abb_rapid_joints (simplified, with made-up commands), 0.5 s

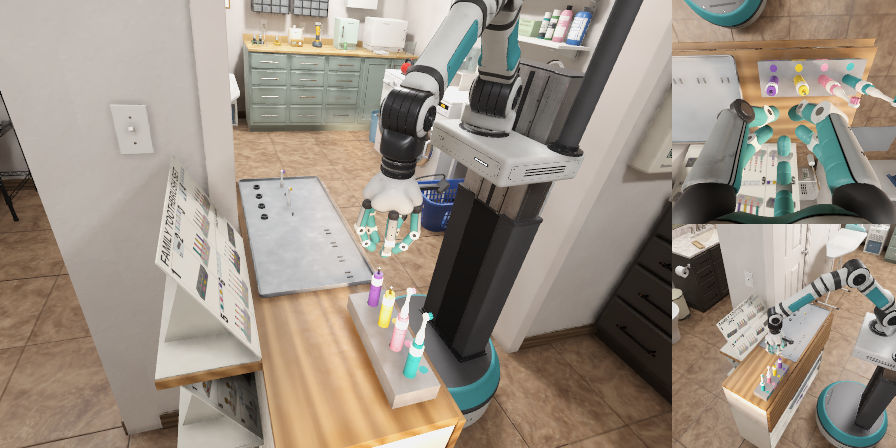R joints -34 38 86 0 55 4, 563 343 224, 0 0 -100, 86 50 0, 30, tips 0 -23 147, 22 -7 147, 14 19 147, -14 19 146, -22 -7 147. Torso joints 814. Base. Camera 902 851 632, -35 -77 -53, -93 37 9
MoveAbsJ [-34.1,38.4,86.0,0.4,55.4,3.7], v10, fine, tool0;
g_MoveTo 30.4;
Set_thumb [0.0,-23.1,146.7];
Set_index [21.6,-7.2,146.9];
Set_middle [13.6,18.7,146.9];
Set_ring [-13.8,18.9,146.3];
Set_little [-21.8,-6.9,146.7];
Set_torso [814.0];
Set_base [0.0,0.0,0.0];

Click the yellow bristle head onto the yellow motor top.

MoveAbsJ [-23.5,32.9,99.1,-0.1,47.7,-6.1], v300, fine, tool0;
g_MoveTo 30.2;
Set_thumb [0.0,-23.6,146.9];
Set_index [22.2,-7.7,146.8];
Set_middle [14.3,19.3,146.4];
Set_ring [-13.9,19.4,146.4];
Set_little [-22.4,-7.3,146.7];
Set_base [-0.2,-0.2,0.0];
